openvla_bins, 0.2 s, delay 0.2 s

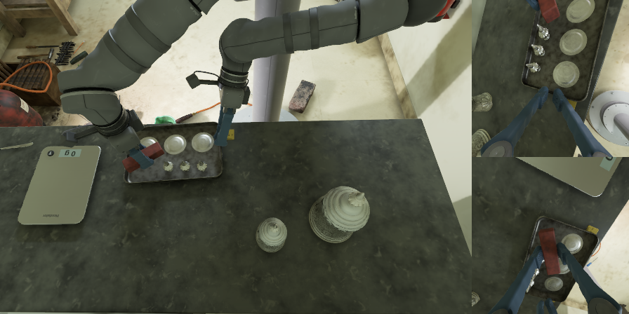R -234 -2 674, 4 42 91, -54 -76 37, 29. L -40 -50 719, -20 77 61, -10 -63 77, 11. Camera 1523, -4 -44 -90

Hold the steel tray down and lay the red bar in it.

128 134 139 128 128 128 51 128 128 128 128 128 128 25
